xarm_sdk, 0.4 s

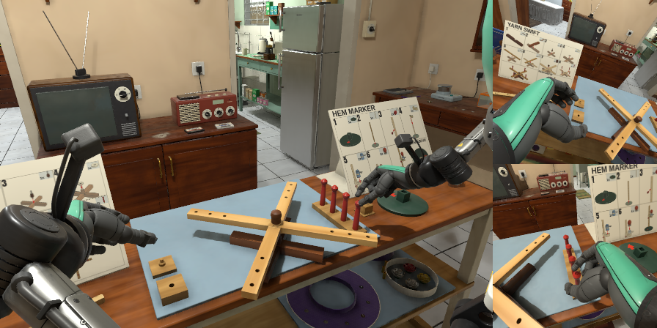R 339 -295 133, 53 37 -76, 59 -81 1, 14, tips 15 26 125, 15 67 126, 6 43 74, -10 40 66, -21 39 60. L 442 262 284, 7 -79 -62, -100 -9 0, 48, tips 15 -15 124, 21 -78 125, 4 -78 125, -12 -79 122, -27 -81 109. Base. Camera 62 443 552, 61 -68 -40, -75 -66 -2
right.set_servo_cartesian([339.0, -295.4, 133.1, 179.1, -40.3, 36.6])
right.set_gripper_position(125)
right.move_thumb(14.7, 26.3, 124.6)
right.move_index(15.2, 67.3, 125.9)
right.move_middle(6.3, 43.4, 74.4)
right.move_ring(-9.8, 40.3, 66.1)
right.move_little(-21.4, 39.1, 59.7)
left.set_servo_cartesian([442.3, 262.4, 284.0, 179.6, -52.0, -84.7])
left.set_gripper_position(426)
left.move_thumb(15.0, -15.2, 124.4)
left.move_index(21.0, -78.4, 125.2)
left.move_middle(4.1, -78.3, 125.4)
left.move_ring(-12.4, -78.7, 121.6)
left.move_little(-27.5, -80.8, 109.3)
base.move(0.0, 0.0, 0.0)

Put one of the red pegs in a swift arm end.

right.set_servo_cartesian([332.9, -304.3, 124.1, 179.6, -42.5, 36.0])
right.set_gripper_position(122)
right.move_thumb(14.5, 26.3, 124.8)
right.move_index(14.6, 67.4, 125.0)
right.move_middle(6.1, 43.6, 73.8)
right.move_ring(-9.8, 39.7, 65.6)
right.move_little(-21.0, 38.5, 59.3)
left.set_servo_cartesian([442.6, 262.7, 284.0, 179.6, -52.0, -84.7])
left.set_gripper_position(424)
left.move_thumb(15.2, -15.1, 124.4)
left.move_index(21.0, -77.9, 125.3)
left.move_middle(4.1, -78.4, 124.9)
left.move_ring(-12.5, -78.5, 121.6)
base.move(0.1, 0.1, 0.0)
